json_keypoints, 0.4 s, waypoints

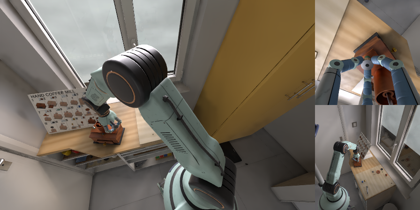R 456 258 138, 0 -1 -100, 20 98 -1, 21, tips 0 -19 146, 16 9 146, -16 10 146. Base. Camera 36 173 733, 57 -31 -76, -48 -88 0
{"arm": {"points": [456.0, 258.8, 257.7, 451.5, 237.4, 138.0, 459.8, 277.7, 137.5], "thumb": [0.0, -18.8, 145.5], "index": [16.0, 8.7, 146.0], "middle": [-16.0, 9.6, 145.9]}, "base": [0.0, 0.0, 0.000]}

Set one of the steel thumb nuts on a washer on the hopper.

{"arm": {"points": [456.3, 258.7, 247.8, 452.9, 244.8, 128.0, 458.3, 270.5, 127.7], "thumb": [0.0, -8.8, 141.7], "index": [2.2, 2.8, 139.1], "middle": [-1.9, 0.8, 138.8]}}
